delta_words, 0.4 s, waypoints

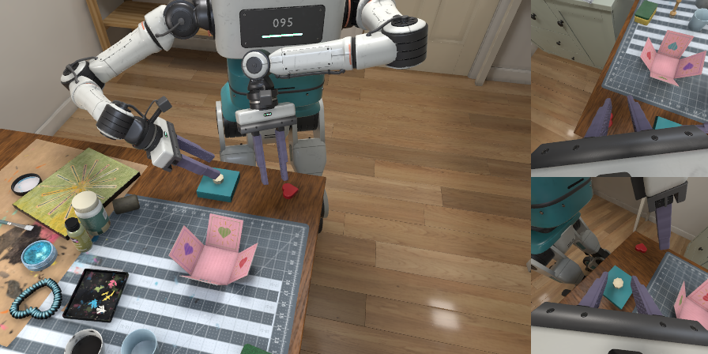R -142 681 693, 67 71 22, 31 0 -95, 54. L 17 659 630, 14 87 -48, -96 0 -27, 37. Base. Camera 767, 0 72 69, 100 1 0

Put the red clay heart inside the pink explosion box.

R right 0 tipaway 0 L left 3 near 3 cw 2 B500500500
